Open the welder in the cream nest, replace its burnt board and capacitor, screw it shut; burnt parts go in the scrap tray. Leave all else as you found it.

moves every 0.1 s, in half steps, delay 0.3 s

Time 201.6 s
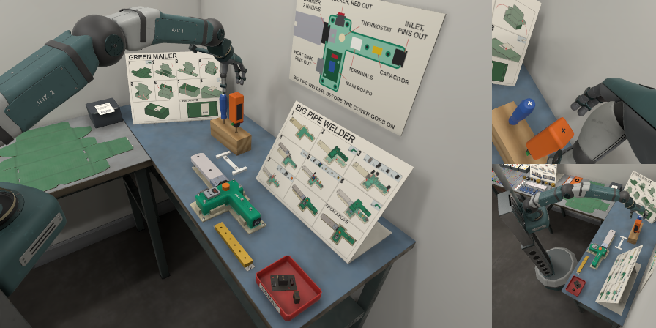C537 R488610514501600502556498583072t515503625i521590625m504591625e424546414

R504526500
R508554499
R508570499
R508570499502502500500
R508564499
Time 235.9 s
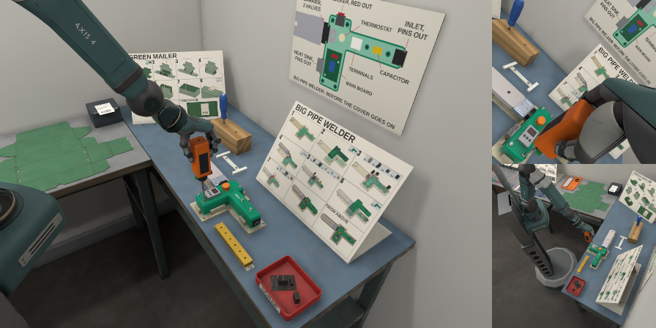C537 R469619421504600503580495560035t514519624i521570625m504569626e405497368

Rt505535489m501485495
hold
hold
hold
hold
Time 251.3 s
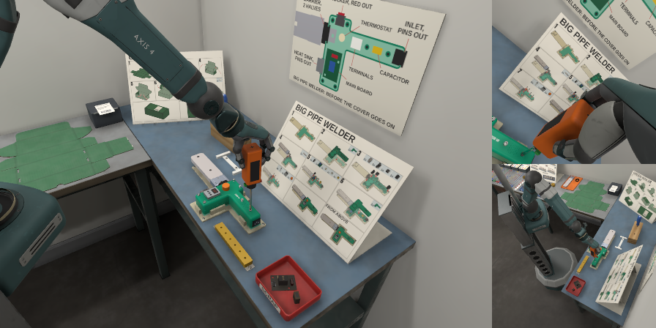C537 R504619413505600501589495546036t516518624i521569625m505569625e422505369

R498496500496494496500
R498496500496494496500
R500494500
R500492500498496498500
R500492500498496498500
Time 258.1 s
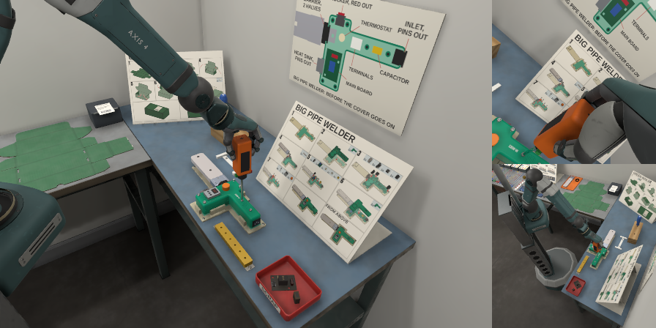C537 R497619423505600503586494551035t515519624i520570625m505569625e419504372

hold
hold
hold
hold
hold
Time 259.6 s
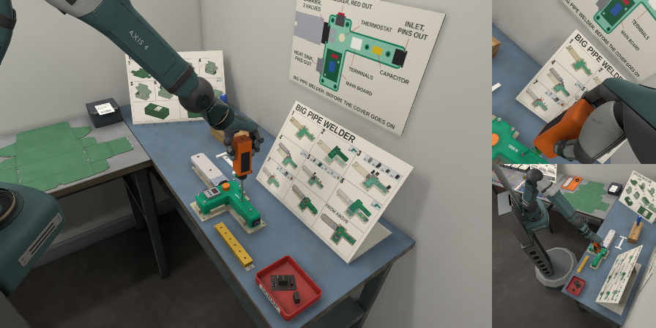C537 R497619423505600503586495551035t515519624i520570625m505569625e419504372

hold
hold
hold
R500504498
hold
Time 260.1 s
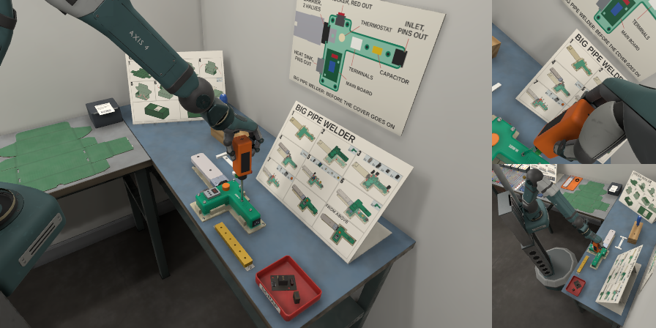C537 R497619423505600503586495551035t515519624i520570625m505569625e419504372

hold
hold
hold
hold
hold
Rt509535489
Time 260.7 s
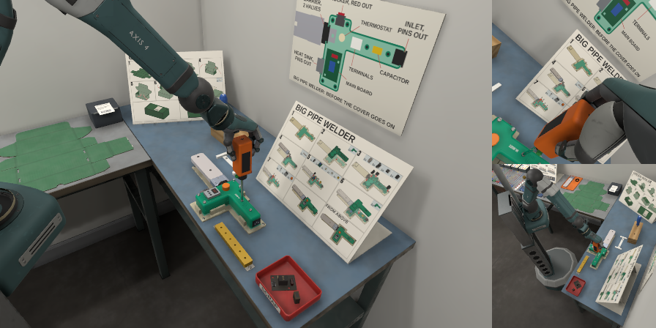C537 R497619423505600503586495551035t513519624i521570625m505570625e419504372

hold
Rt511535489m499482494
R502506496
hold
Rt511536489
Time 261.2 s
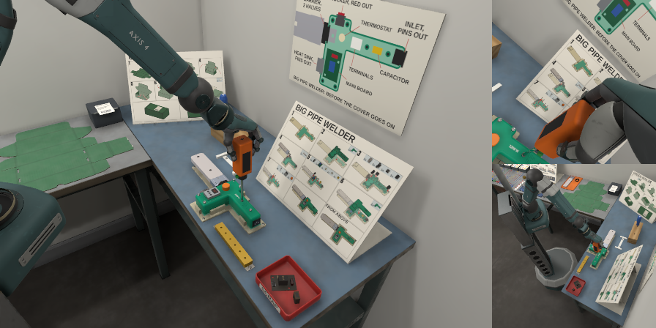C537 R497619423505600503585494552035t511519624i521570625m505570625e419504372

hold
Rt512536488
hold
hold
R501504494
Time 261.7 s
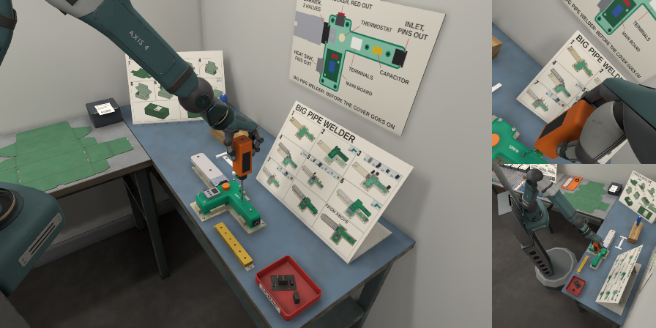C537 R497619423505600502585494552035t511519624i521570625m504570626e419504372

R501502494t515536488
R503498492
Rt519536488m500481493
hold
Rt520537488
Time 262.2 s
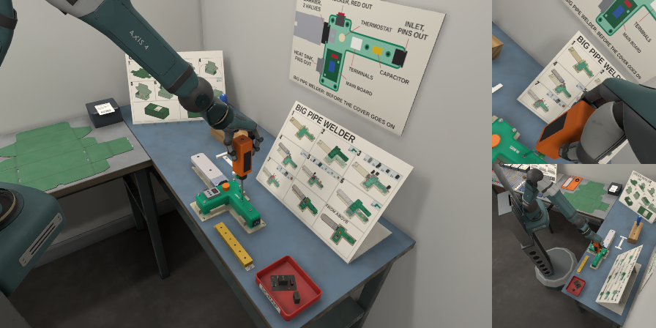C537 R497619424505600502585494552035t507520623i521569625m504571626e419504372

hold
hold
Rt509537487m501486494
hold
Rt503537487i500481494
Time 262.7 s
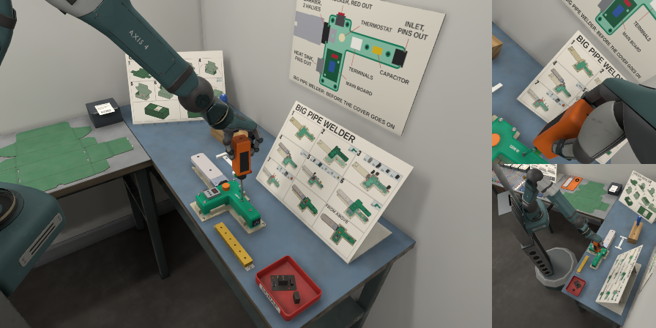C537 R497619423505600502585495552035t519518624i520570625m503568625e419504372

hold
R502498498t501536488
R500498500500498500500
R500496500498496498500t500536488
R498496502496494496500
R498494502496492496500t499536488
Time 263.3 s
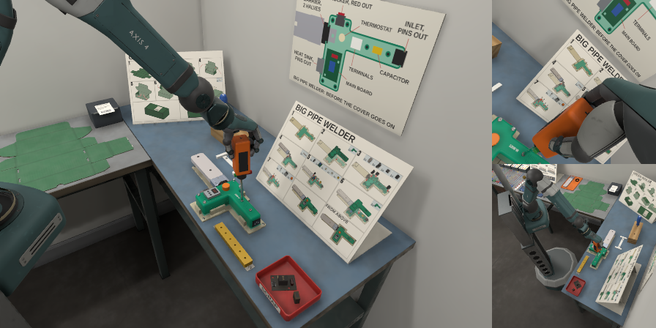C537 R497619423505600502585495552034t522519624i520570625m503567625e419504372

R498492502
R498492502498496498500t498536488
R498494502498496498500
R498496502498496498500t497536488m501487495
R494496499
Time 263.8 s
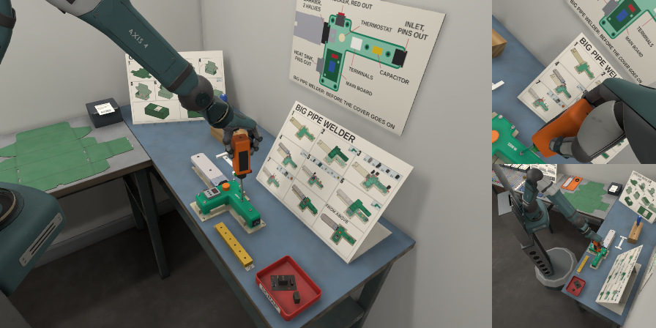C537 R497618423507600500583495556034t522519624i520570625m503567625e419504372

R490496497498498500500
R492496497t498536488
hold
hold
R500478504t498535488
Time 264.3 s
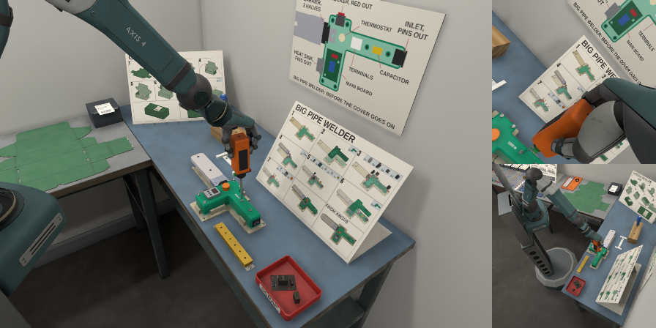C537 R496617423508600498581495558035t519519624i520570625m504568625e418503372

R501460512502500500500
R502464538504498502500
R502484562506498503500
R505496566507498505500
R503498554
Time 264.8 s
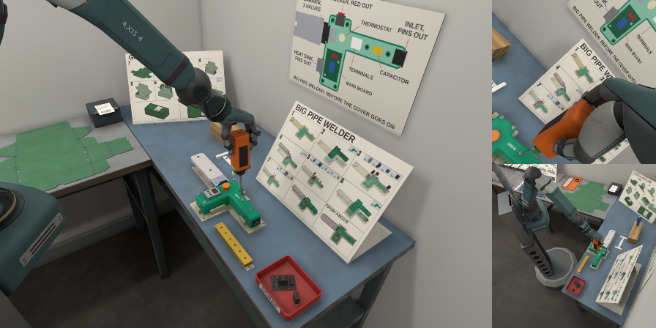C537 R496614424508600498581495559035t516519624i520570625m504569626e416502371

R499498530
R497496510502500500500
hold
hold
R498512502502502500500
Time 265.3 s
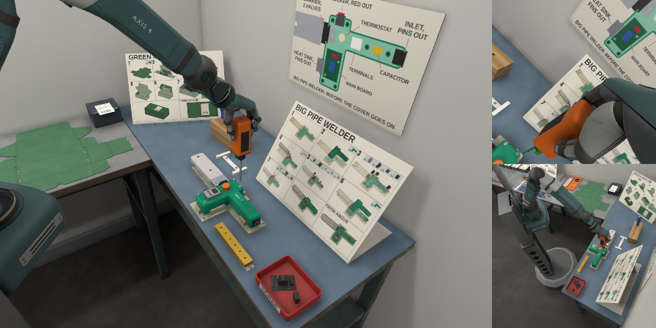C537 R496612437505600502580495560035t515519624i520570625m504569626e418505376

R498522504
R498524504m501484493
R500516502
R500512500
R498512498
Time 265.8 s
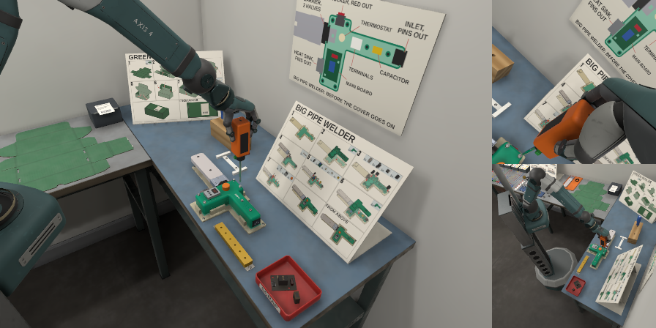C537 R496614438504600503581494559035t514519624i520570625m504569626e418506377

R498508500
hold
R500502500
hold
hold
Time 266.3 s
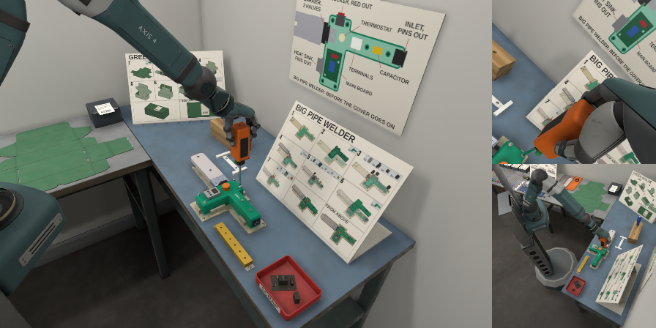C537 R496618438504600504581494559035t514519624i520570625m504569625e420507378

R500508500
R498512500
R498514498
hold
R500514500t504535489i500482495
hold
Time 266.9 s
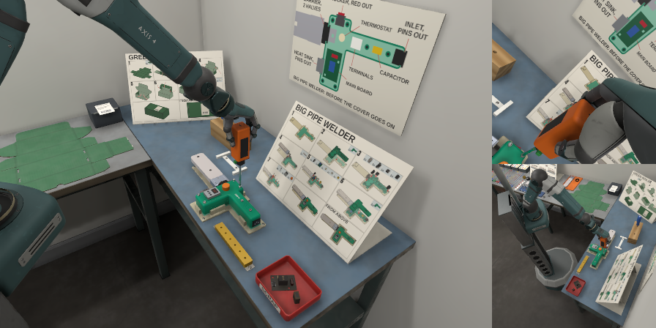C537 R496618438505600504581494559035t513519624i520570625m504569625e420507378

R498516500
hold
Rt505536489
R498516500
hold
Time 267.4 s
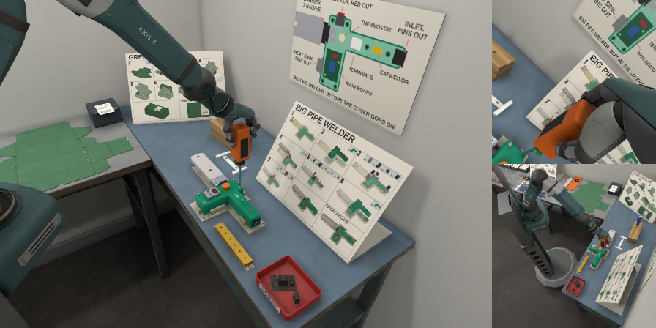C537 R496618438505600504581494559035t513519624i521570625m504570625e420507378

hold
R500516500
Rt506536488
hold
hold
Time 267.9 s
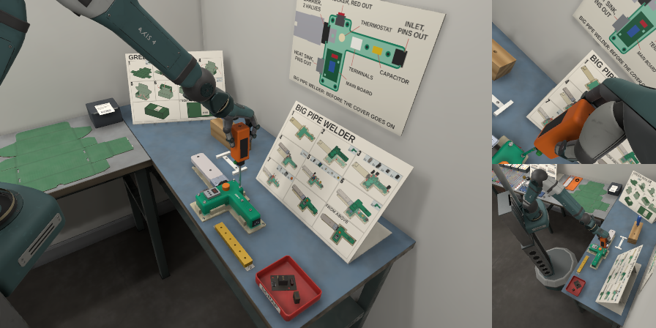C537 R495618438505600504581494559035t513519624i521570625m504569625e420507378

hold
hold
R500512500
R500510500
hold
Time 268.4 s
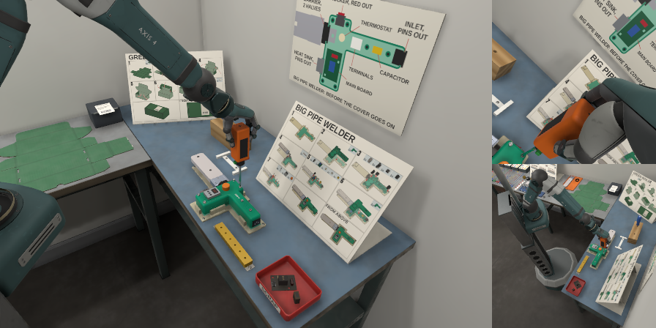C537 R496619438505600504581494559035t515519624i521570625m504569625e421507378

R500508500
hold
R500506500
hold
hold
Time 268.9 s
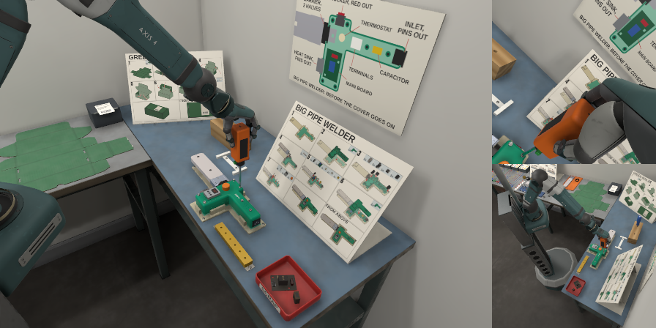C537 R496619438505600503581494559035t515519624i521570625m504569625e421507378

hold
hold
hold
hold
hold
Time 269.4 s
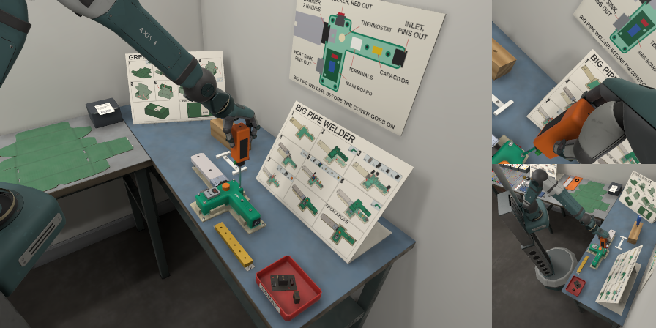C537 R496619438504600503581494559035t516519624i521570625m504569625e421507378

hold
hold
hold
hold
hold
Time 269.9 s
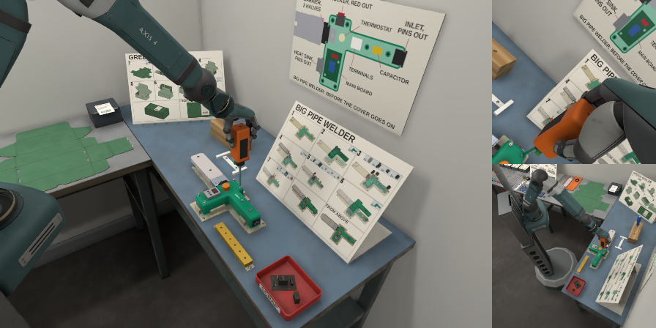C537 R496619438504600503581494559035t516519624i521570625m504569625e421507378

hold
hold
hold
hold
hold
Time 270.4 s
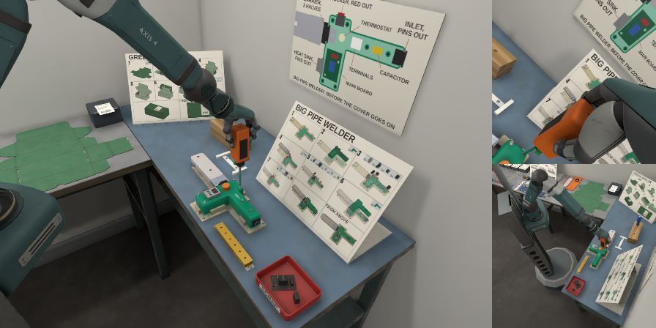C537 R496619438504600503581494559035t516519624i521570625m504569625e421508378

R500502500
hold
R500504500
hold
hold
hold
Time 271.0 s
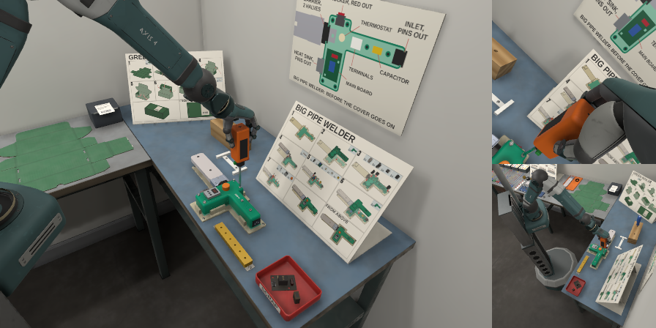C537 R495619438504600503581494559035t515519624i521570625m504569625e421508379

hold
hold
R502504496500502502500
hold
R502502496t511535489m500482494
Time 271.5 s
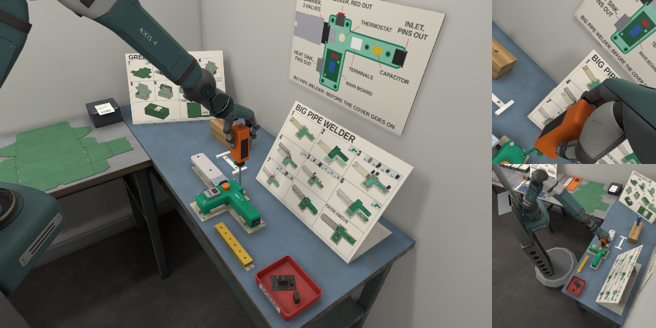C537 R495619439505600503580494559035t511520624i521570625m504570625e421508379

R504498496
R504498496
Rt512535488
hold
hold
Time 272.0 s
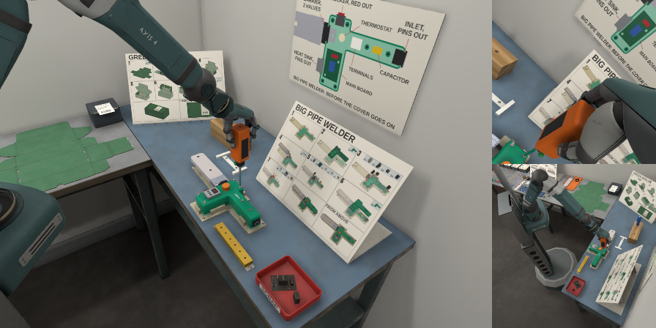C537 R495619439504600503580495559035t510520624i521569625m505571626e420508379

hold
hold
hold
R500498500498496498500
R498496502496492496500t509536488
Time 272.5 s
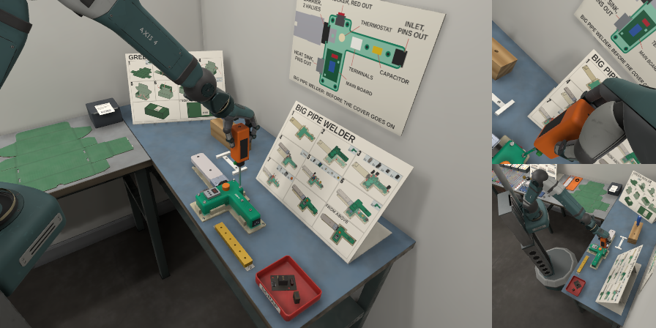C537 R495619438504600503581495559035t514519624i521570625m504570625e421508379

R498496502495490494500
R496496502495490494500
R496496502495490494500
R496496502496492496500
R498494500496494496500
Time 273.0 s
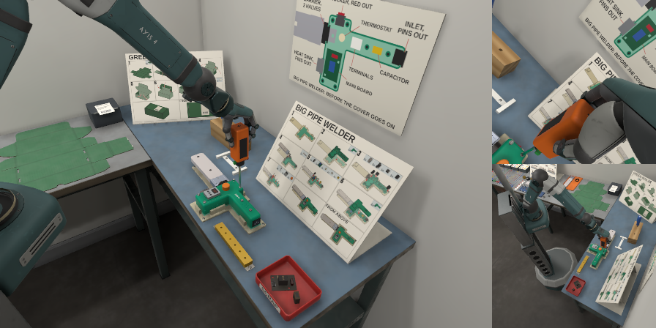C537 R495619439506600501577495563035t516519624i521570625m504569625e420507379

R500492500498496498500
R500490500498496498500t503536488i499481494
R498490500
R496490496500498498500
R493492493500498498500t501536488m501486494
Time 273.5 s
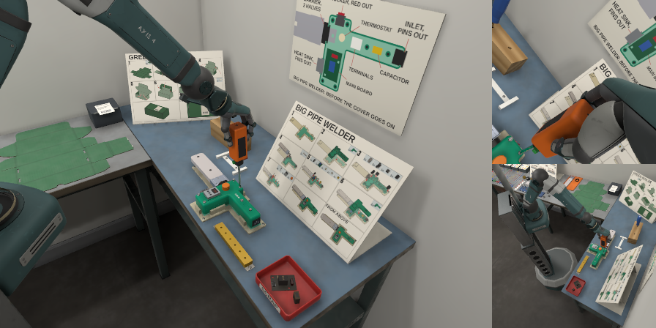C537 R494619440510599497572495569035t519519624i521570625m504568625e420507379

hold
R498496496
hold
Rt500536488
hold
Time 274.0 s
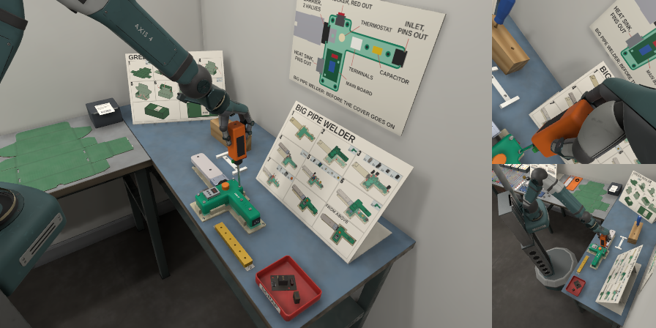C537 R493617439511599497570494571035t520519624i520570625m505568625e418506379

R502498502498498498500
R505498506498496498500t499536488
R503498506498494498500
R498498504498494496500
R496498502498494496500
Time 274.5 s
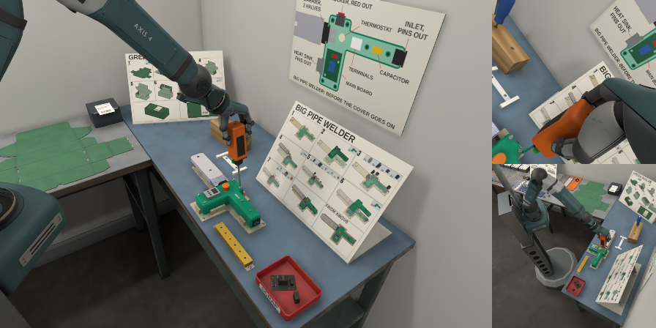C537 R493617439512599496570495571035t519519624i520570625m505568625e419506378

R496498502498496498500
R494498499498496498500
R491498495
R493498495500500500500t499536488
hold
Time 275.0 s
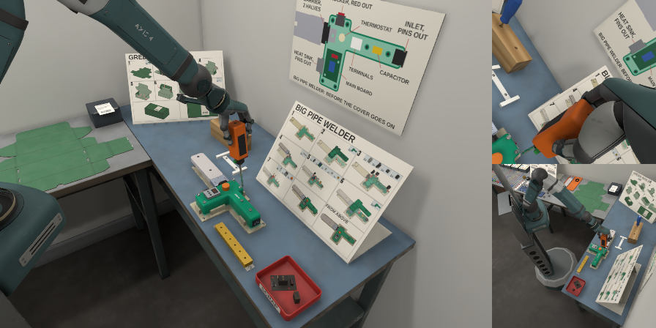C537 R493617440514599495567495574035t517519624i520570625m505568625e419507379

hold
R498476504502502502500
R497458508504504504500
R496464517509510507500
R496484524511516513500
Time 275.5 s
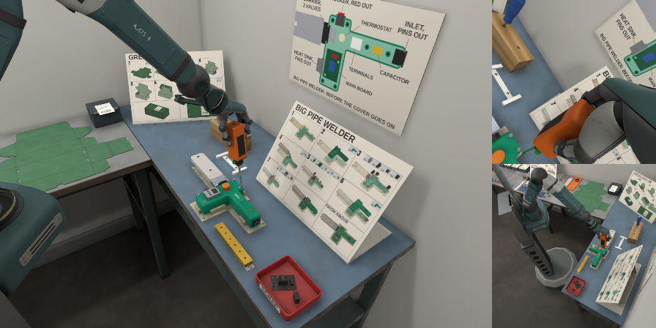C537 R492617439514599494566495575035t515519624i520570625m505569625e417506378

R499494526511516513500
R498496520509514509500
R495498511507508505500
hold
hold
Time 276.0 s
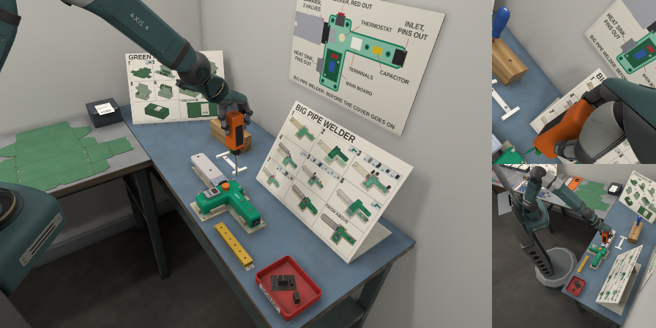C537 R491612445507600500574495567035t515519624i520570625m505569626e416505378

hold
R498510498502502500500
R496522498502504502500
R498524500
R498516500
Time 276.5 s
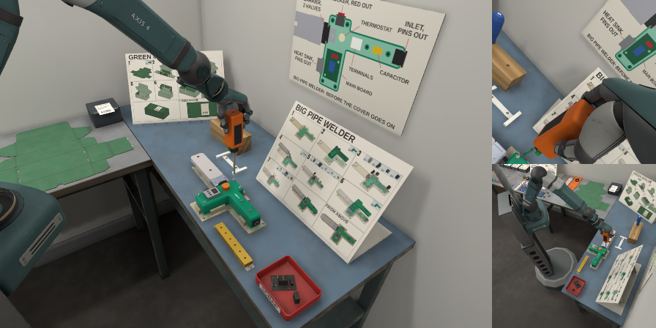C537 R491612446504600503576495565035t514519624i520570625m505569626e416505379

R498512500
R498512500
hold
hold
R500502498
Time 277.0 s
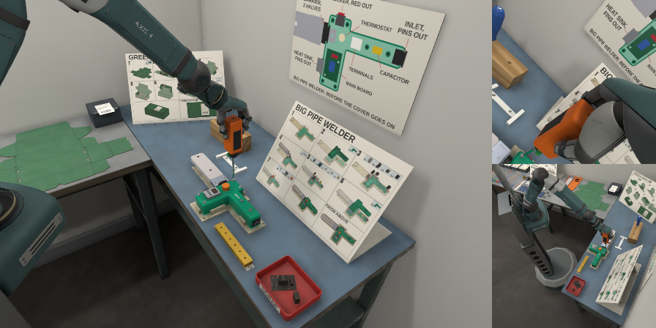C537 R490617446504600504577495563035t514519624i520570625m505569626e418507381

hold
Rt504536489m500484494
R498506500
R498512500
R498514498500500500500
hold
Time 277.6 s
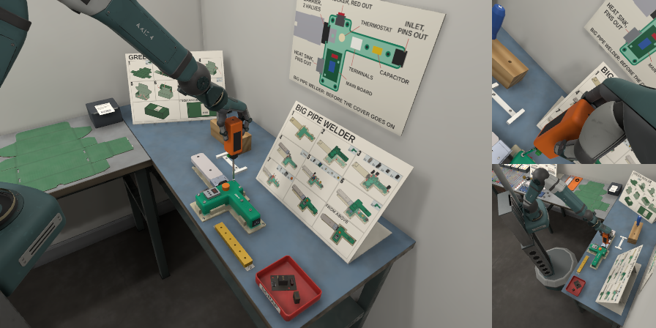C537 R490618446504600504577495563035t515519624i520570625m504569625e419507381

hold
R500514500
hold
R498516500
hold
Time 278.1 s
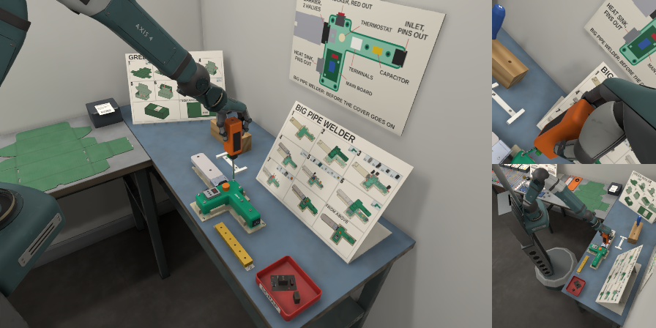C537 R490618446504600504577494563035t515519624i520570625m504569625e419507381

R498516500
hold
R500516500
hold
hold
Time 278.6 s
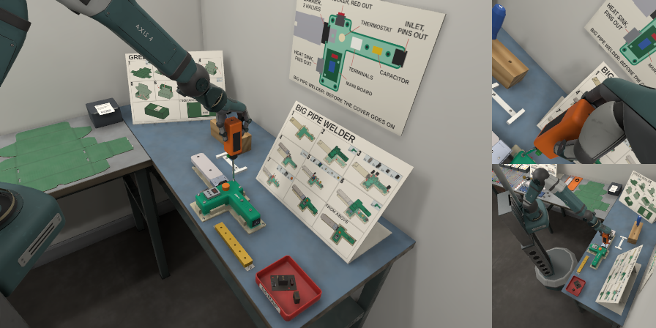C537 R490618446504600504577494563035t515519624i520570625m504569625e419508381

hold
hold
hold
R500512500
hold
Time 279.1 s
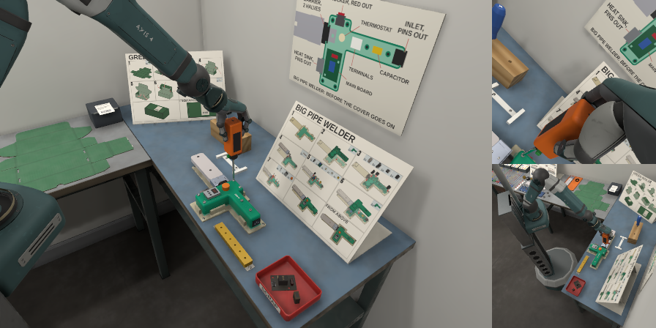C537 R490618446504600504577494563035t515519624i520570625m504569625e419508381

R500510500
hold
R500508500
hold
R500506500
